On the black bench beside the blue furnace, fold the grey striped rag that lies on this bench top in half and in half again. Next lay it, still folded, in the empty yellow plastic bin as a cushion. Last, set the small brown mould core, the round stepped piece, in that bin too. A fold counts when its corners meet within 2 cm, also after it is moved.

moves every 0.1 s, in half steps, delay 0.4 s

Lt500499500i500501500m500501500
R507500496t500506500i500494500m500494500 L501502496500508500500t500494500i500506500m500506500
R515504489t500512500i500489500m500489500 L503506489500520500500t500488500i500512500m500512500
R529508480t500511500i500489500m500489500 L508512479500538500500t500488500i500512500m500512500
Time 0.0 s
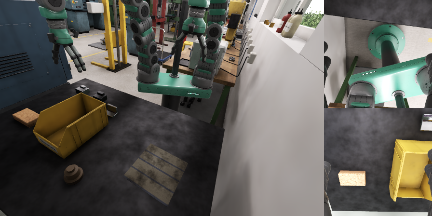C537 R402569411500600500593500463126t500425646i512574647m488574647e441484458 L536547418500600500407500537126t500575645i512426647m488426647e565471473

R543512471500502500500t500509499i500490499m500490499 L512516471500554500500t500490500i500511500m500511500
R555516461t500507500i500489500m500489500 L512520465500570500500t500493500i500511500m500511500
R562520457500504500500t500506500i500489500m500489500 L514524458498580501500t500495500i500511500m500511500
R569522453t500506500i500495500m500495500 L515526455498586501500t500495500i500511500m500511500
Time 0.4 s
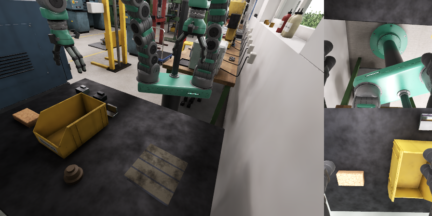C537 R405570409500600500593500463111t500435646i512564647m488564647e443484457 L536548415500600500414500551110t500564646i512437647m488437647e566472471

R572522450500502500500t500506500i500496500m500496500 L517524455500588500500t500494500i500511500m500511500
R576522448499504498500t500507500i500496500m500496500 L517524455500588500500t500493500i500511500m500511500
R578524448t500499500 L517528455500586500500t500492500i500512500m500512500
R576524448t500511501i500487500m500487500 L515528455498586501500t500491500i500512500m500512500
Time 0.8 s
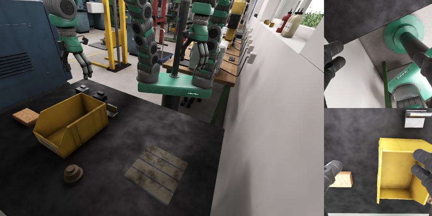C537 R418574400500600501592501461092t500443646i512552647m488552647e451485450 L539553407500600500455500589090t500557646i512450647m488450647e569474461

R576524448498504501500t500502500i500499500m500499500 L517526455498588501500t500491500i500505500m500505500
R576524448t500502500i500498500m500498500 L518526457500588500500t500491500i500505500m500505500
R578524448499502498500t500499499i500505500m500505500 L515526455499588498500t500491500i500504500m500504500
R575524446499502498500 L515526455497588499500t500490500
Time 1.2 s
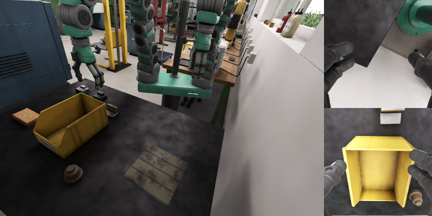C537 R435579389500600501591500459082t500448646i512547647m488547647e461488442 L543559397500600500518500598068t500548646i512463647m488463647e573479451

R575524446499504498500 L516526453498588501500t500492499i500508499m500508499
R575522446 L517526455498588501500t500498500i500501500m500501500
R576522448498504501500 L517526455500588500500t500495499i500503499m500503499
R576524448 L515524455500588500500t500499500i500498500m500498500
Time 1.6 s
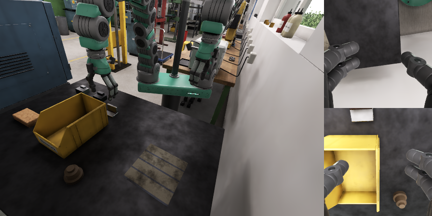C537 R451584378500600501590500457079t500451646i512547647m488547647e471493433 L547564387500600500574500567052t500537646i512468647m488468647e575484442

R576526448499502498500 L515526455498588501500i500498500m500498500
R575524446499502498500 L517526455498588501500
R574522449499504498500 L517526455497588499500
R576524448 L515526455497588499500
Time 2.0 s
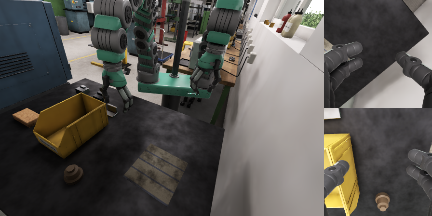C537 R468589366499600501589501454079t500451646i512548647m488548647e480499425 L550570377500600501600500509043t500531645i512471646m488471646e576490434

R576522448497502499500 L515526455498588501500
R574524449498504501500 L517526455500588500500
R572524450 L517526455499588498500
R564520456499502498500e518548463 L513524456497582499500
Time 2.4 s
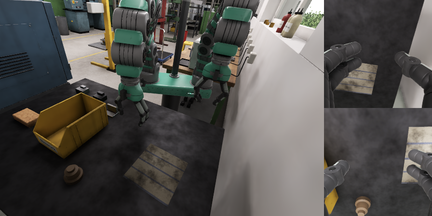C537 R484594355500600501588500453079t500451646i512548647m488548647e487506415 L554575367500600500585500447045t500532646i512469647m488469647e575496426

R557518461499502498500e510548465 L512522460498574501500
R544514467 L511518469500560500500
R531512479499502498500 L509512476498544501500
R517504488 L504508486498526501500
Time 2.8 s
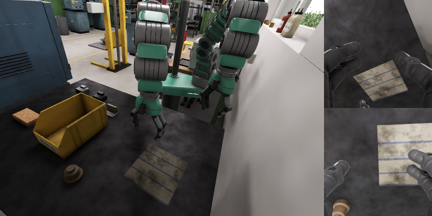C537 R499599345499600501587501451079t500451646i512548647m488548647e493516406 L557581358500600500537500407045t500532646i512469647m488469647e572503418

R507502496
hold
hold
R500502500
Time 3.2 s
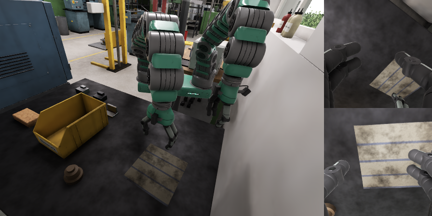C537 R507601340500600500587500450079t500451646i512548647m488548647e495522401 L559584353500600500503500400045t500532646i512469647m488469647e572506414

R502512499
R506526500
R513548500
R516568499
R518572498
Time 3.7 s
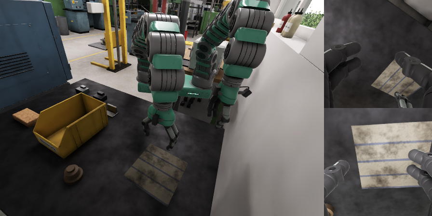C537 R507602340500600500586500450079t500451646i512548647m488548647e495523401 L559584353500600500503500400045t500532646i512469647m488469647e572506414

R515568500
R509554501
R502538499
R500518500
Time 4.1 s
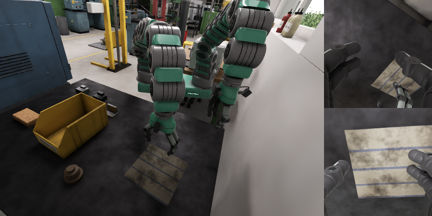C537 R510613339500600500586500450079t500451646i512548647m488548647e498529399 L559584353500600500503500400045t500532646i512469647m488469647e572506414

hold
hold
hold
hold
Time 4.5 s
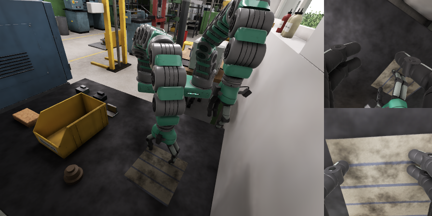C537 R511623339500600500586500450079t500451646i512548647m488548647e499533398 L559584353500600500503500400045t500532646i512469647m488469647e572506414

hold
R500502500
R500504500
hold
R500502500
hold
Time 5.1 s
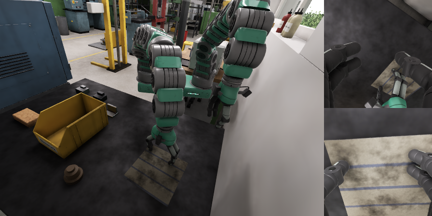C537 R511624339500600500586500450079t500451646i512548647m488548647e499533398 L559584353500600500503500400045t500532646i512469647m488469647e572506414

R500504500
hold
Rt500499500
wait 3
R499504511501494502500i500500499m500500499
R497506524501486502500
R493506538501478502500
R491504549501472502500i500499500
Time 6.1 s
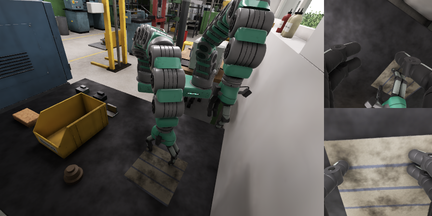C537 R511624339501600500586499450080t500451646i512548647m488548647e499533398 L559584353500600500503500400045t500532646i512469647m488469647e572506414

R490504554501468502500i500499501
R490502554501468502500m500500501
R492494547501474502500t500499500i500498501
R494484533501480502500
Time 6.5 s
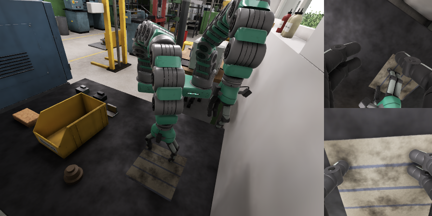C537 R510624345500600500592500460080t500451645i512549646m488548646e502528404 L559584353500600500503500400045t500532646i512469647m488469647e572506414

R497476518501488502500
R499474504i500501500
R500484500i500501500
hold
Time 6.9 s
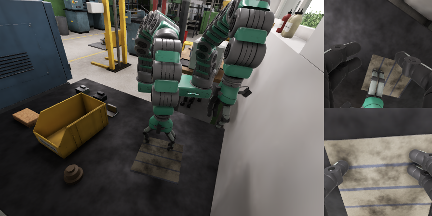C537 R508623355500600499598500480080t500451645i512548646m488549647e506522412 L559584353500600500503500400045t500532646i512469647m488469647e572506414

hold
hold
R497498497500486500500t500506500i500494500m500495500 L490508495500502500500
R491494492500468500500t500511500i500489500m500489500 L476518491500504500500
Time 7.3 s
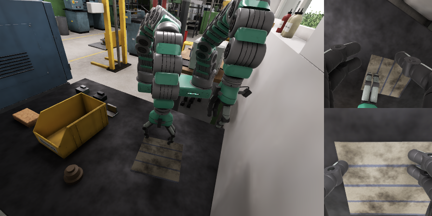C537 R508619357499600499599501484080t500450645i512548647m488548647e507520413 L559584353500600500503500400045t500532646i512469647m488469647e572506414

R482488485502444499500t500511500i500488500m500489500 L457534484500506500500e458534482
R479484480502426499500t500508500i500488500m500488500 L443544478500508500500e446544477
R474484479503416501500t500505500i500495500m500495500 L436552476500510500500e447542471
R476482476500412500500t500504500i500495500m500495500 L437554474500510500500e450542470
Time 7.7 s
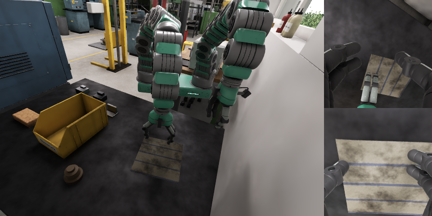C537 R507619356499600499600501495071t500455645i512543647m488544647e506519413 L557586352500600500501500400045t500532646i512469647m488469647e570508413

R475480474500412500500t500505500m500496500 L435552475500508500500e448546470
R474484477502412499500t500503500 L435552475500508500500e450546470
R476486478502414499500t500513497i500490498m500490498 L436552476500508500500e457546470
R476484478502418499500t500503499i500498499m500497499 L441550479500508500500e464544472
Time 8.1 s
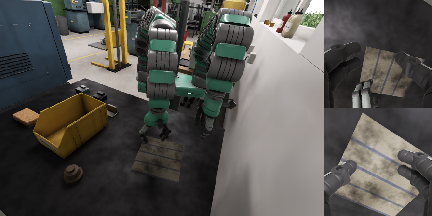C537 R502615351499600500586501552053t500464646i512534647m488535647e500520409 L544596347500600501494501400045t500532646i512469647m488469647e558517407

R482488483502434499500t500499500i500501500m500501500 L453538484501506502500
R488492489500456500500 L470522486499504503500
R494494496500478500500t500497501 L486512494
R497498499500494500500 L496506499
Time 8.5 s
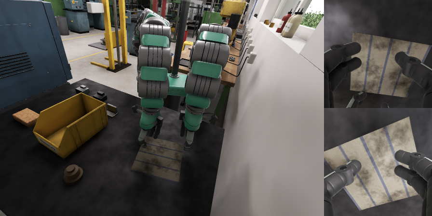C537 R497611346499600501538499592037t500473644i512527646m488527646e493521405 L530607342501600502489502401045t500532646i512469647m488469647e548528400

hold
hold
R501514496500502500500 L500512494
R499528492500504500500 L498526486
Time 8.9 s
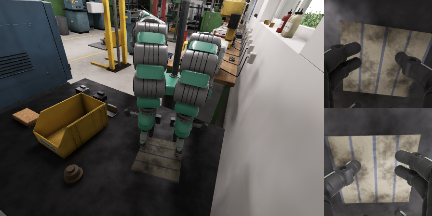C537 R495610345499600501518499598046t500468645i512531646m488531647e491522404 L526610340500600501487501401045t500532646i512469647m488469647e545532398

R499546490500506500500 L498544482e501534477
R499556490 L498552480e503536476
R500550494500502500500 L500550485
R499534496 L500538494
R499516498 L500520500500500500500
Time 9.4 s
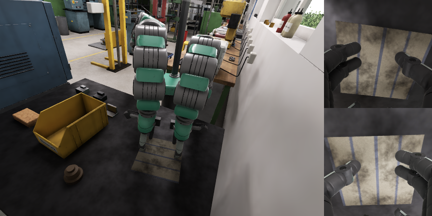C537 R495614344499600501520499598046t500468645i512531646m488531647e491526402 L525614338500600501487501401045t500532646i512469647m488469647e545537396

hold
hold
hold
R500500500500502500500
